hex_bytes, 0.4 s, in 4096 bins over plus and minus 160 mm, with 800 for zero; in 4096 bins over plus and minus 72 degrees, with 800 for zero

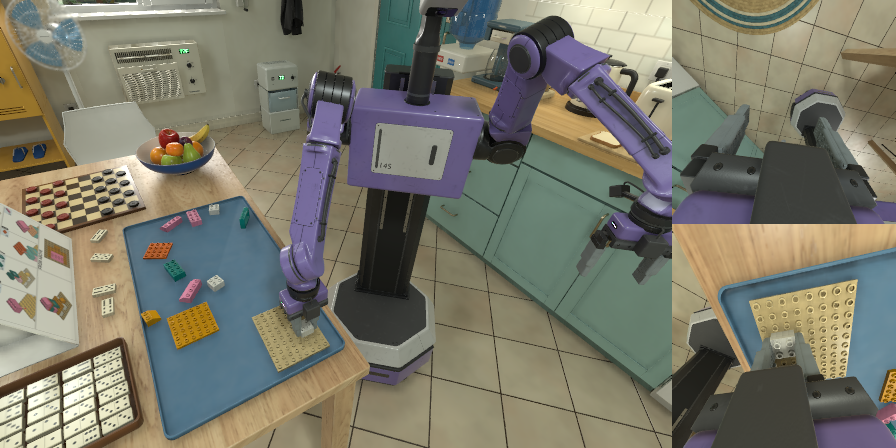R -50 689 490, 0 100 0, -86 0 -51, 30. L 559 479 479, 0 100 0, -98 0 18, 94. Base. Camera 720, 2 62 78, 100 -3 0

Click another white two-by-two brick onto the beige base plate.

8018007A87F7806800844800800800800800800000800800800
